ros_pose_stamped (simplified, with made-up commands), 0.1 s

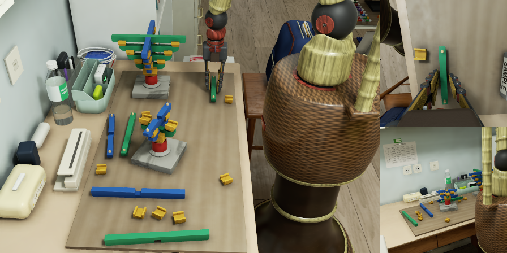R 347 -286 47, 0 0 -100, 100 -9 0, 29. Camera 493 1158 955, -3 -79 -61, -100 4 0
pose: {position: {x: 0.3469, y: -0.2861, z: 0.0473}, orientation: {x: -0.739, y: -0.674, z: -0.002, w: 0.002}}
gripper: {position: 0.0290}

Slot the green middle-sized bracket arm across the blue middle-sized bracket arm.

pose: {position: {x: 0.3469, y: -0.2863, z: 0.0471}, orientation: {x: -0.739, y: -0.674, z: -0.002, w: 0.002}}
gripper: {position: 0.0000}
